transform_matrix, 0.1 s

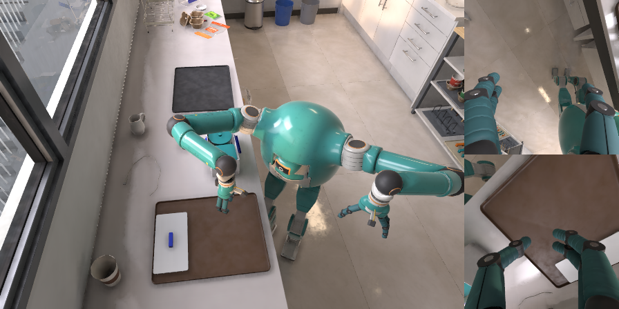R 449 -152 973, 0 0 -100, 100 1 0, 34, tips 0 -26 145, 12 25 147, -12 25 146. L 362 325 1064, 0 0 -100, 0 -100 0, 126, tips 0 75 145, 12 -74 147, -12 -74 147. Base. Camera 1040 168 2025, -59 -30 -75, -45 89 0
right matrix: -0.014 1.000 -0.004 0.449 1.000 0.014 0.005 -0.152 0.005 -0.004 -1.000 0.973; gripper: 0.034; thumb: 0.000 -0.026 0.145; index: 0.012 0.025 0.147; middle: -0.012 0.025 0.146
left matrix: 1.000 0.001 0.001 0.362 0.001 -1.000 -0.001 0.325 0.001 0.001 -1.000 1.064; gripper: 0.126; thumb: 0.000 0.075 0.145; index: 0.012 -0.074 0.147; middle: -0.012 -0.074 0.147
base: 0.000 0.000 0.000

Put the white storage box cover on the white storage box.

right matrix: 0.143 0.990 -0.004 0.472 0.990 -0.143 0.005 -0.177 0.005 -0.004 -1.000 0.967; index: 0.012 0.026 0.147
